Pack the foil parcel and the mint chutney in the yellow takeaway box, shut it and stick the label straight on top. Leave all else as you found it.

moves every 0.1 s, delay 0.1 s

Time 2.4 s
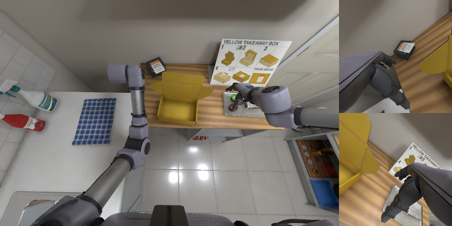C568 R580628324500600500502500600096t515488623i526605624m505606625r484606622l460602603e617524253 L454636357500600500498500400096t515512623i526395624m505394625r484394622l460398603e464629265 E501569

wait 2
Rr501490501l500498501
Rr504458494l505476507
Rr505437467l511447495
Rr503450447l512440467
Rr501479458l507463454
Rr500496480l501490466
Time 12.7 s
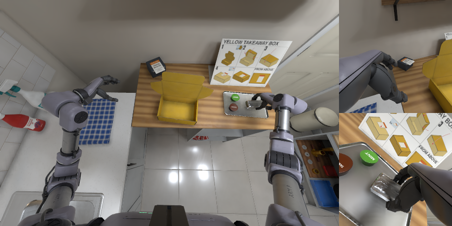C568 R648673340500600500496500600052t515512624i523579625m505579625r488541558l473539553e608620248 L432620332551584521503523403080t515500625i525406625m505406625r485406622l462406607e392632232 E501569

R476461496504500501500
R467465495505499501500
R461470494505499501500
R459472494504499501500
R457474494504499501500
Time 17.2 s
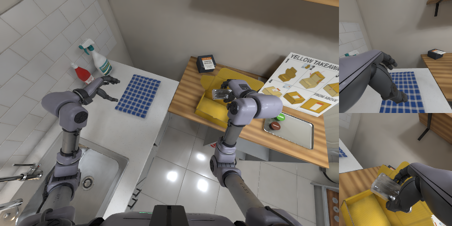C569 R576629321499597523500477597052t515512624i523579625m505579625r488542556l472539551e566649237 L438625325551584521502523403080t515500625i525406625m505406625r485406622l462406607e398637225 E501569

R519532498494515501500
R520531498493515501500
R520531498493515501500
R518530499493516501500t500512499r500501500l500501500
R516530498493516501500
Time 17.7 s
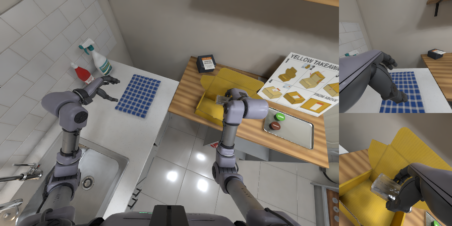C569 R587647320501600510528490596052t515512624i523579625m505579625r488542556l472539551e568651230 L438625325551584521502523403080t515500625i525406625m505406625r485406622l462406607e398637225 E501569

R513530499494515501500
R511527500494513501500
R506517500496508500500
hold
hold
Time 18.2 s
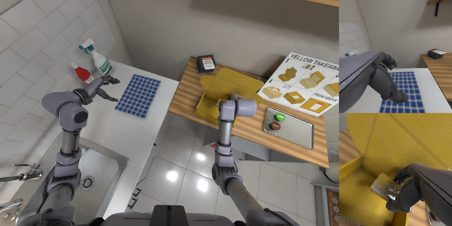C569 R592660319500600500548500588052t514512624i523579625m505579625r488543556l472540551e568652229 L438625325551584521502523403080t515500625i525406625m505406625r485406622l462406607e398637225 E501569

hold
R501518500
R501536500500500501500
R501543499
R501538500
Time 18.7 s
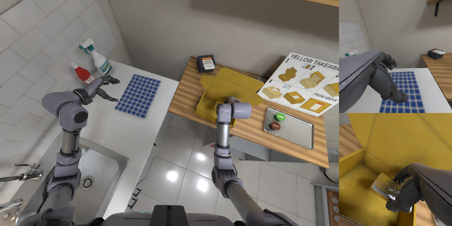C569 R592670319500600500548501588052t514512624i523579625m505579625r488543556l472540551e568653225 L438625325551584521502523403080t515500625i525406625m505406625r485406622l462406607e398637225 E501569

R500529500
R500523499
R500516500
R500513500t501509500i500497500m500495499
R500507500t500503500i500499500m500498500
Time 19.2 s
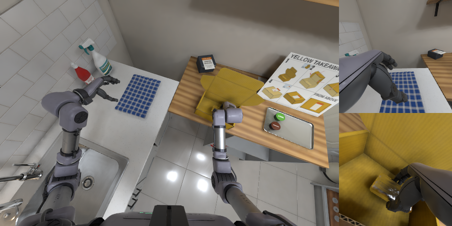C569 R592683319500600500548500588052t514512624i523579625m505579625r488543556l472540551e567654220 L438625325551584521502523403080t515500625i525406625m505406625r485406622l462406607e398637225 E501569

Rt500499500i500501500m500501500
hold
Ri500501500m500501500
Rt500499500i500501500m500501500
Rt500497500i500503500m500503500
Rt500494500i501507500m500508500r500499503l500499502
Rt501492500i501509500m500510500r500498506l500499504
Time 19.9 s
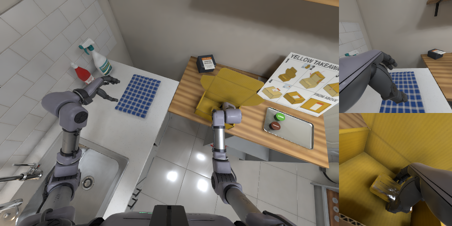C569 R592684319500600500548500588059t514508624i524582626m505582626r488543556l472540551e567654219 L438625325551584521502523403080t515500625i525406625m505406625r485406622l462406607e398637225 E501569

Rt501495500r500497507l500499504
Rr500499506l500499505
Rr500500504l500499504
Rl500499503
Rl500499502
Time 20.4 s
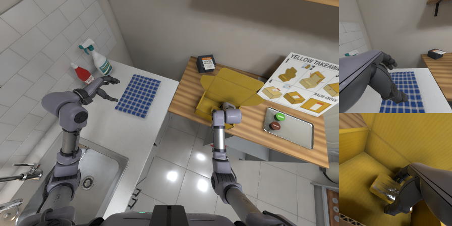C569 R592684319500600500548500588074t515502624i524590626m505591626r489540565l473538558e567654219 L438625325551584521502523403080t515500625i525406625m505406625r485406622l462406607e398637225 E501569

Rr500500501
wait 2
R500477500
R501454499
R504448496500501500500
R509453489500502500500i500501500
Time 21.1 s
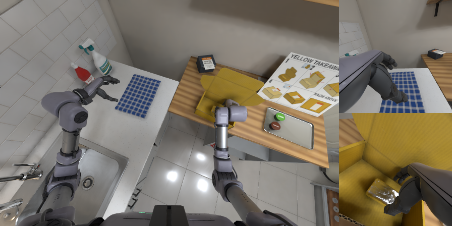C569 R593672319500600500549500587074t515502624i524590626m505591626r489540566l473537559e568654222 L438625325551584521502523403080t515500625i525406625m505406625r485406622l462406607e398637225 E501569

R520467477500506500500
R532483467499510500500i500501500
R540492466499513500500
R546495471499516500500t500499500i500501500m500501500
R549497479500516500500
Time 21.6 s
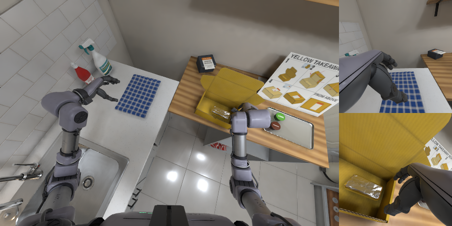C569 R608659304500600500563500578075t515502624i525591626m505591626r489540566l473537559e586651215 L438625325551583521502523403080t515500625i525406625m505406625r485406622l462406607e398637225 E501569

R551498485500516500500
R552499489500516500500
R553500493500515500500
R554501497500515500500
R554501500500515500500t500499500i500501500m500501500
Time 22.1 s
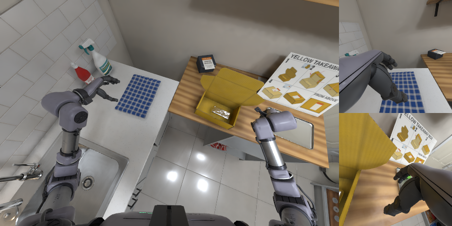C569 R636659298500600500583500556076t515501624i525592626m505592625r489540566l473537559e619633204 L438625325551583521502523403080t515500625i525406625m505406625r485406622l462406607e398637225 E501569

R554502503500515500500
R553503505500515499500i500501500m500501500
R552504507500515499500m500501500
R552505510500516499500t500499500i500501500m500501500
R552506513500517499500m500501500
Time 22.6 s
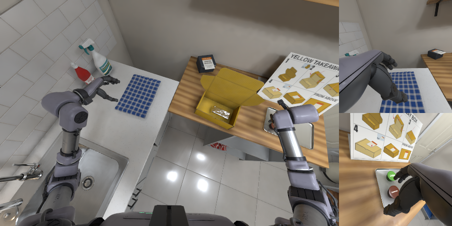C569 R666661300499600500596501530078t515500624i525593626m505593625r489540566l473537559e627624210 L438625325551584521502523403080t515500625i525406625m505406625r485406622l462406607e398637225 E501569

R549507515500517499500
R544507518500515499500
R540508521500512499500
R525506516500507498500
R508503508
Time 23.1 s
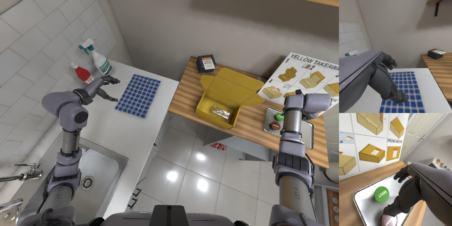C569 R691664308498600501600502503080t515499624i525594626m505594625r489540566l473537559e619622238 L438625325551584521502523403080t515500625i525406625m505406625r485406622l462406607e398637225 E501569

hold
hold
hold
hold
R498519501
